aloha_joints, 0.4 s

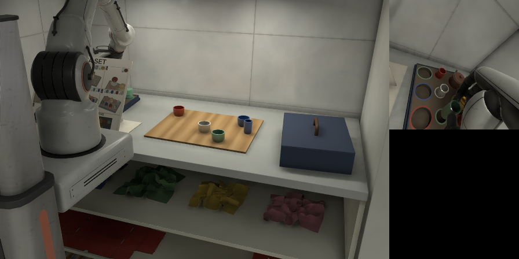R joints -21 48 79 38 41 -92, 701 362 81, 1 1 -100, 42 91 2, 14, tips 25 41 155, 25 89 157, 9 63 92, -14 60 81, -31 58 74. Torso joints 572. Base. Camera -620 -633 580, 84 36 -40, 39 -92 0
[-0.360, 0.831, 1.371, 0.671, 0.710, -1.601, 0.10, 0.025, 0.041, 0.155, 0.025, 0.089, 0.157, 0.009, 0.063, 0.092, -0.014, 0.060, 0.081, -0.031, 0.058, 0.074, 0.572, 0.000, 0.000, 0.000]

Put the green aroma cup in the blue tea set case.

[-0.358, 0.861, 1.378, 0.748, 0.673, -1.666, 0.00, 0.025, 0.045, 0.153, 0.026, 0.085, 0.156, 0.009, 0.063, 0.091, -0.014, 0.061, 0.081, -0.031, 0.058, 0.074, 0.572, 0.000, 0.000, 0.000]
